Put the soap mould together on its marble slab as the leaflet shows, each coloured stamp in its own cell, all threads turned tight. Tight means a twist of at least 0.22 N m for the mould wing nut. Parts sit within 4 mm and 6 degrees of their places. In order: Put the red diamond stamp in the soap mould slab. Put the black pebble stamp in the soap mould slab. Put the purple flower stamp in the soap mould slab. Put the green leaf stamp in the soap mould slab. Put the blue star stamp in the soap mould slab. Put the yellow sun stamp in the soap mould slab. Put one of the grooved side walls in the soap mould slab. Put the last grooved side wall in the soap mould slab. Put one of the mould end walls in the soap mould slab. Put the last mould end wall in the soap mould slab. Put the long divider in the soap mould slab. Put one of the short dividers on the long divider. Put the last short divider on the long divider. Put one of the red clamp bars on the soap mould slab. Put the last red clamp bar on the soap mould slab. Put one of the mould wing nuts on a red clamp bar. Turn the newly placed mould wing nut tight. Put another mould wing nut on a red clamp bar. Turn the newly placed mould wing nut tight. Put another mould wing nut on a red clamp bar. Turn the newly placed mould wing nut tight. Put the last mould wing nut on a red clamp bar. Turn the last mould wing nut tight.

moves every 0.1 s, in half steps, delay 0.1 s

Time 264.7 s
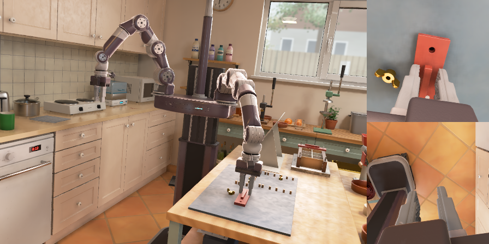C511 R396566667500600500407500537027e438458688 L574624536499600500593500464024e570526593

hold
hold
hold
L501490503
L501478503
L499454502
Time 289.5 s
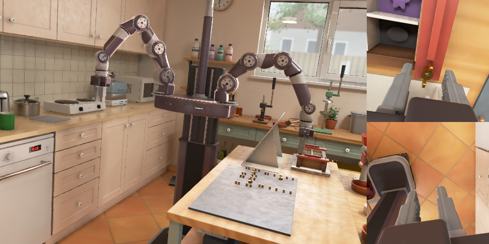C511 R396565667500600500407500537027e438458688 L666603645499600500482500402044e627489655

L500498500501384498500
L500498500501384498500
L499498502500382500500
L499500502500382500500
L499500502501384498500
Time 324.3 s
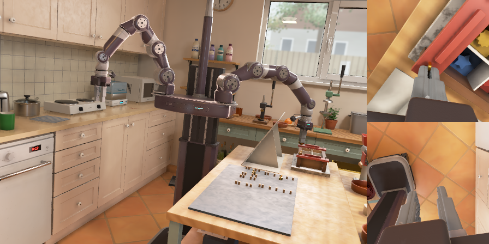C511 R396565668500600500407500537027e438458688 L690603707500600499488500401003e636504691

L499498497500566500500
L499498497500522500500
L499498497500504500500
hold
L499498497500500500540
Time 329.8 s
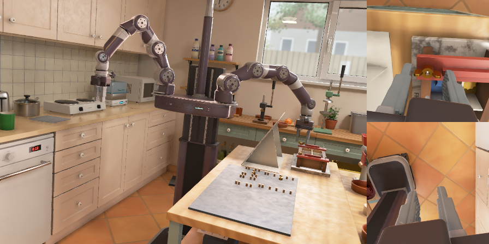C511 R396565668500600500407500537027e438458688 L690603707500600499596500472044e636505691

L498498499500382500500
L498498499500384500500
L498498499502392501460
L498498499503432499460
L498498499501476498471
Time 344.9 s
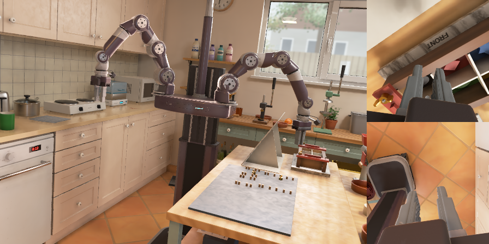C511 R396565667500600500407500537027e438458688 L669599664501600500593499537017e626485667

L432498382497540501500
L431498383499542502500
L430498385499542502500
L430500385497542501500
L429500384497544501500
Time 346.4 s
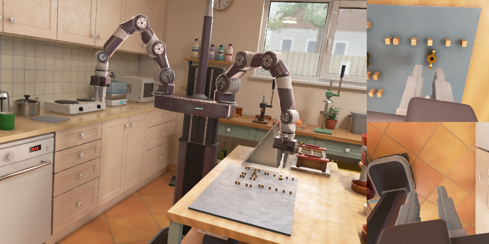C511 R396565667500600500407500537027e438458688 L627612595499600501586501449017e605492621

hold
hold
hold
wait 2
L501498503
L503498504
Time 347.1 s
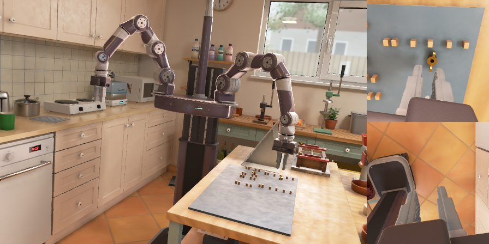C511 R396565667500600500407500537027e438458688 L627614595500600500586500449017e606494621

hold
hold
hold
L502506501
L506516501
L507526499498498499500
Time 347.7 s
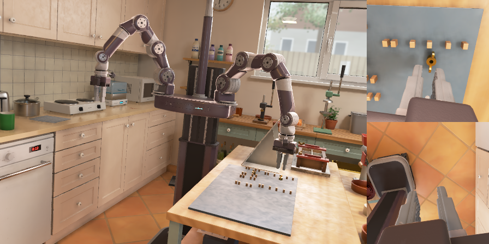C511 R396566667500600500407500537027e438458688 L627615595500600500586500450017e607496620

L507534499
L504532500
L499524502
L499514502
L499506502
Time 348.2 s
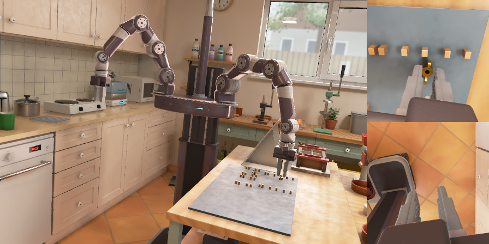C511 R396565667500600500407500537027e438458688 L628623595500600499587500450017e608502619

L499502502
hold
hold
hold
L501498503500500500483
hold
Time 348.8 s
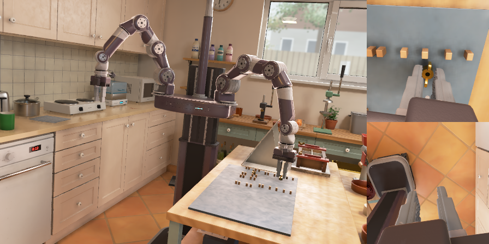C511 R396565667500600500407500537027e438458688 L628624595500600499587500450016e609503618

hold
hold
L499490502
L499478502
L499458502
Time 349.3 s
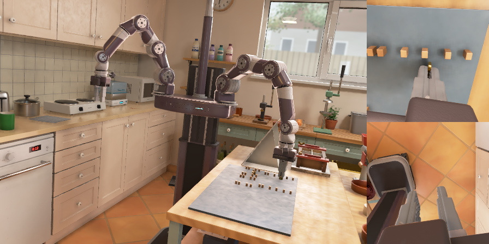C511 R396565667500600500407500537027e438458688 L628622595500600499587500450003e608501619

L499434502
L501418503
L502412505
L514420512502496501500
L536438522502490501500
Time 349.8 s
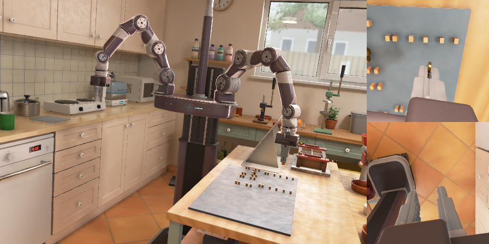C511 R396566667500600500407500537027e438458688 L630601596500600499587499451003e604485625

L564460537501484503500
L591482551501478503500
L604496561502474501500
L609500563501472498500
L611498564502472496500
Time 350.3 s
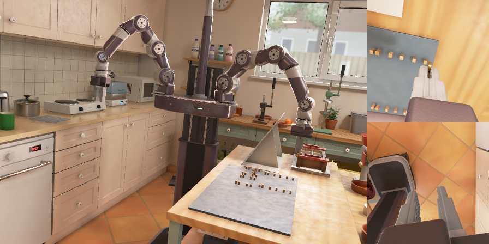C511 R396565667500600500407500537027e438458688 L653596609498600499596501470003e616485636

L608498565502472496500
L608498565501472498500
L610500566501474498500
L607502562501474498500
L598504558502476496500
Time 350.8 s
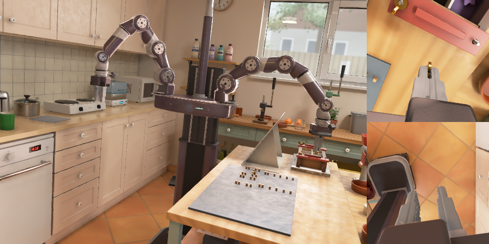C511 R396565667500600500407500537027e438458688 L680596625498600499600501493003e628494644

L577506546502480496500
L547508530499486497500
L524506515
L508502507501498498500
hold
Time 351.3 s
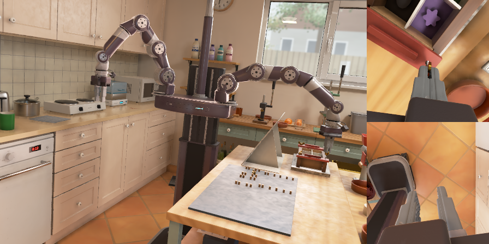C511 R396565667500600500407500537027e438458688 L695598634500600499600500506003e637506651

hold
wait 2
L497498501
L496498500
hold
hold
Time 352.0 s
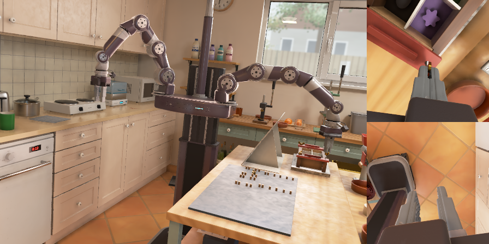C511 R396565667500600500407500537027e438458688 L695598634500600500600500506003e637506650

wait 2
L497500501498500499500
L497504501
L499506502
L500506500
L498506499
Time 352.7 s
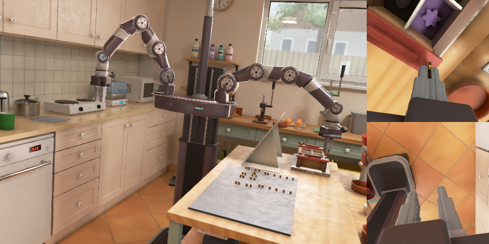C511 R396565667500600500407500537027e438458688 L695599634500600499600500506003e637506650

L497506501
L497504501
L499504502
L499506502
L497508501
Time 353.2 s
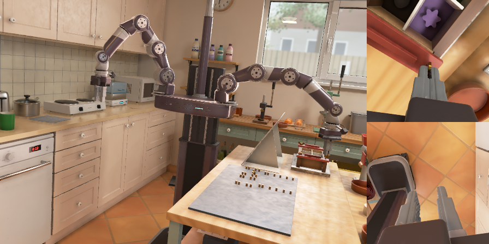C511 R396565667500600500407500537027e438458688 L695601634500600499600500506003e637508650

L497508501
L497506501
hold
hold
hold
L500498500500546500500
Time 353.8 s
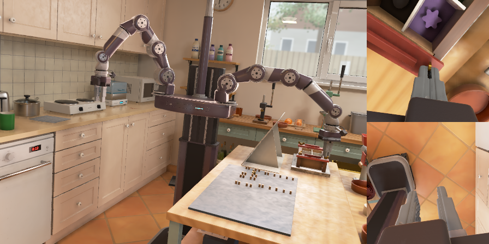C511 R396565667500600500407500537027e438458688 L695603634500600499600500506003e637509650

L500498500500594500500
L500498500500610500500
L500496500501610498500
L500496500499610497500
L500496500498608499500
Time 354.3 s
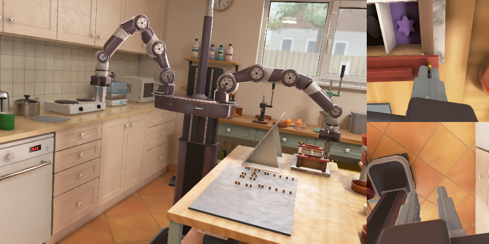C511 R396565667500600500407500537027e438458688 L695603634500600499569499427003e637509650

L500496500501608498500
L500496500501602498500
L500496500500564500500
hold
L500496500499504497500
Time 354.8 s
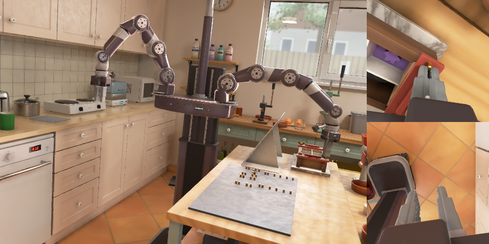C511 R396565667500600500407500537027e438458688 L694603634500600499496499400003e637509650

hold
hold
L500496500500500500540
L500496500500500500540
L498496499499500497532
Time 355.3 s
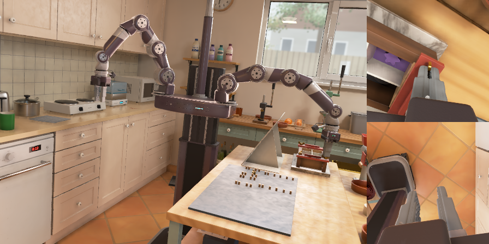C511 R396565667500600500407500537027e438458688 L695603634500600499495499400027e638509650

L497498501
L497498501500490500500
L499498502499450502500
L499500502499406502500
L497500501500386500500
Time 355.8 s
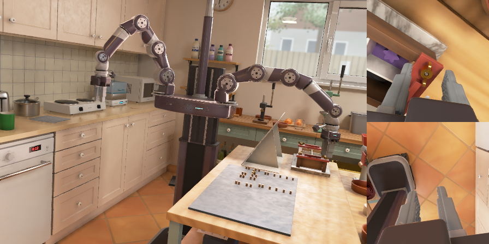C511 R396565667500600500407500537027e438458688 L695603634500600498521498402044e637509650

L497498501500384500500
L497496501500384500500
L499498502500384500500
L499498502499384502500
L497498501499384502500
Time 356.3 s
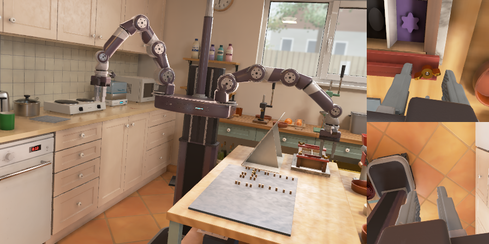C511 R396565667500600500407500537027e438458688 L695603634500600499597500476044e637509650

L498498499500384500500
L500498500500384500500
L499498502500382500500
L497498501500392500460
L497496501500434500460
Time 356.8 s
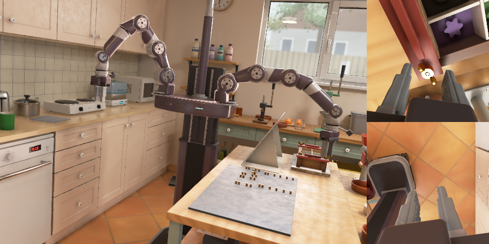C511 R396565667500600500407500537027e438458688 L695603634500600499572501569044e638509650

L497496501500478500468
hold
L497498501500508500500
L497498501500550500500
L497498501501594498500
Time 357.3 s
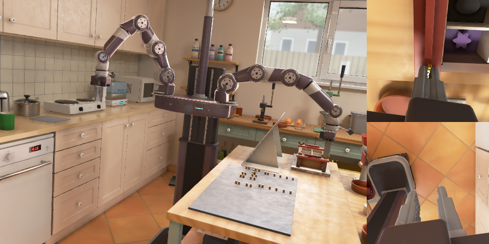C511 R396565667500600500407500537027e438458688 L695603634500600499555501583003e637509650

L497498501501612498500
L497498501500616500500
L499498502500616500500
L499498502500616500500
L499498502500616500500
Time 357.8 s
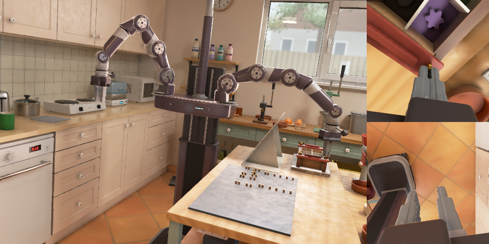C511 R396565667500600500407500537027e438458688 L695603634500600499600500491003e637509650

L500498500500616500500
L500498500500616500500
L500498500498618499500
L500498500498618499500
L500498500501616498500
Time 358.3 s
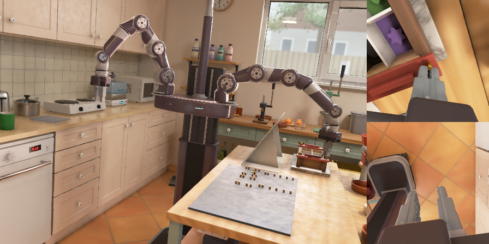C511 R396565667500600500407500537027e438458688 L694603634500600499546499411003e637509650

L500498500501616498500
L500498500501616498500
L500498500499616497500
L500498500499616497500
L500496500499618497500
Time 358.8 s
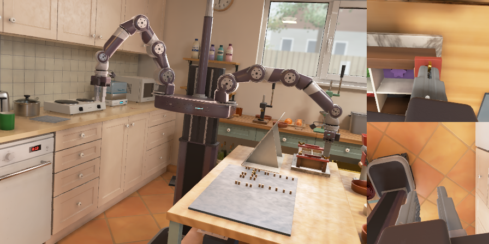C511 R396565667500600500407500537027e438458688 L694603634500600499432499426003e637509650

L500496500499616497500
L500496500498616499500
L498496499498616499500
L498496499498616499500
L498496499498616499500
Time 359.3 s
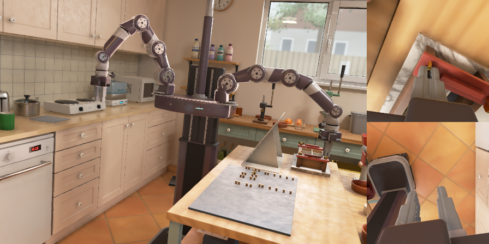C511 R396565667500600500407500537027e438458688 L695603634500600499404500528003e637509650

L498496499498616499500
L498496499498618499500
L498496499498618499500
L498496499498608499500
L498496499498566499500
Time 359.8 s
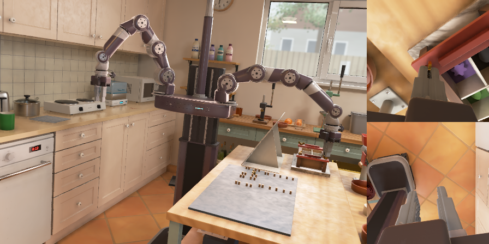C511 R396565667500600500407500537027e438458688 L695603634500600499483501598003e637509650

L498496499498522499500
L498496499500504500500
hold
hold
L498496499498500499540
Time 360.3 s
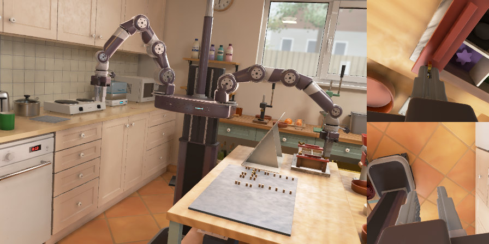C511 R396565667500600500407500537027e438458688 L695603634500600499502501600003e637509650

L498496499498500499540
L497496501500498500539
hold
L497500501500492500500
L499498502500452500500
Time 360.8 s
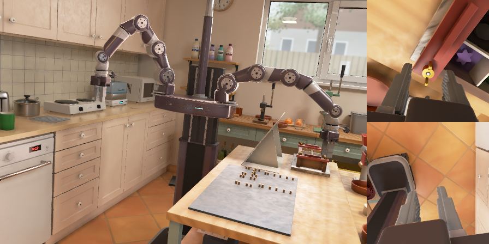C511 R396565667500600500407500537027e438458688 L695603634500600499501501600044e637509650

L499498502500406500500
L497498501500386500500
L497498501500384500500
L497498501499384502500
L497498501499384502500
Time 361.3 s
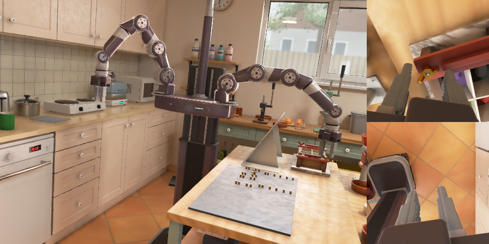C511 R396565667500600500407500537027e438458688 L695603634500600499421501562044e637509650

L499498502500384500500
L500498500500384500500
L498498499499384502500
L497498501499384502500
L499498502500384500500
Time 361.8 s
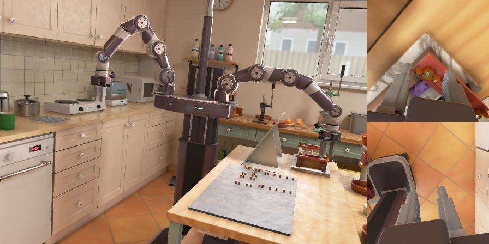C511 R396565667500600500407500537027e438458688 L695603633500600498410499457044e637509650

L499498502500384500500
L497498501499384502500
L497498501499384502500
L497498501500384500500
L497498501500384500500
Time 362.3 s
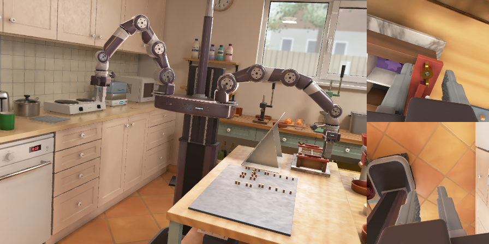C511 R396565667500600500407500537027e438458688 L695603634500600499488499401044e637509650

L497496501499382502500
L499498502499382502500
L500498500500384500500
L500498500500384500500
L497496501500384500500
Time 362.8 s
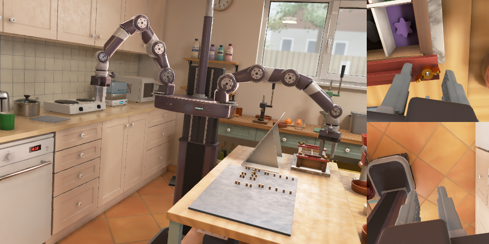C511 R396565667500600500407500537027e438458688 L695603634500600499584500446044e637509650

L497498501500384500500
L500498500500384500500
L499498502500384500500
L499496502500384500500
L497496501500392500460
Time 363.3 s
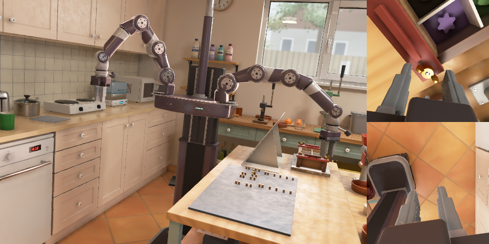C511 R396565667500600500407500537027e438458688 L695603634500600499585501552044e638509650

L497498501500434500460
L498498499500478500465
hold
L498498499500508500500
L498498499501550498500
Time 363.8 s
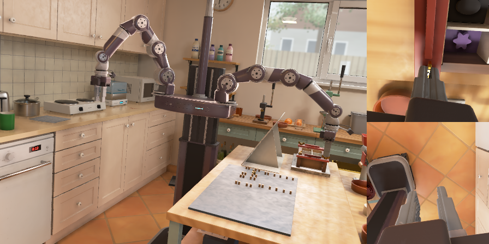C511 R396565667500600500407500537027e438458688 L695603634500600499548501588003e637509650

L498498499501594498500
L498498499500614500500
L500498500498618499500
L500498500498618499500
L500498500500616500500
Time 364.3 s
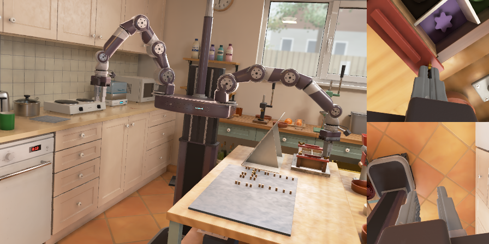C511 R396565667500600500407500537027e438458688 L695603634500600499597500524003e637509650

L500498500500616500500
L500498500498616499500
L500498500498616499500
L500498500500616500500
L500498500500616500500
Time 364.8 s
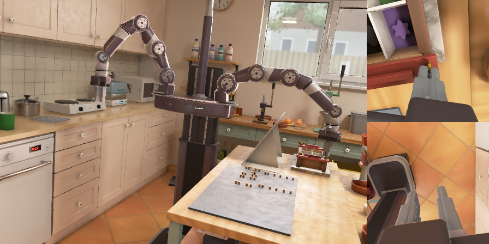C511 R396565667500600500407500537027e438458688 L695603634500600499556499417003e637509650

L500498500498616499500
L500498500498618499500
L500498500501618498500
L500498500501616498500
L500498500499616497500
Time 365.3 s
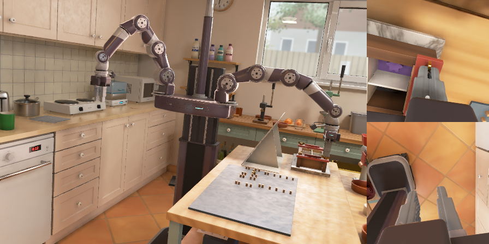C511 R396565667500600500407500537027e438458688 L694603634500600499450499413003e638509650

L500498500499616497500
L500498500499616497500
L500498500498618499500
L498498499498618499500
L498498499499616497500
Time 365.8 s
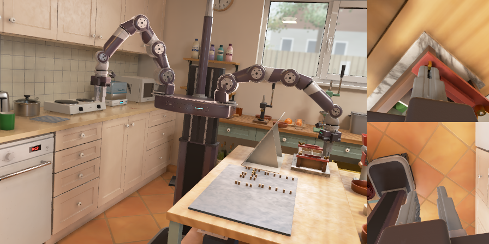C511 R396565667500600500407500537027e438458688 L695603634499600499400500507003e637509650

L498498499498616499500
L498496499500616500500
L498496499498616499500
L498496499498616499500
L498496499498610499500
